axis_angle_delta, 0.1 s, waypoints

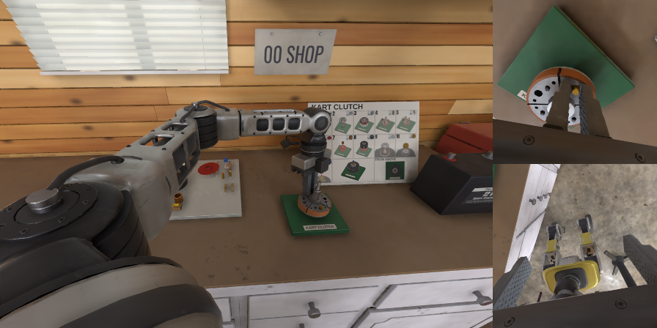R 325 -104 433, 0 0 -100, 0 -100 0, 110. L 518 275 75, -2 -15 -99, 99 -11 0, 13. Base. Head 50 33. Camera 97 68 444, 54 64 -54, 77 -64 0

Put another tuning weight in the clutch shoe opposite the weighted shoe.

right position: 0.0 0.0 0.0
left position: 0.0 0.0 2.1; rotation: -0.25 0.87 0.44 0.1; gripper: 1.3
base: 0.0 0.0 0.0
head: -0.5 -0.2
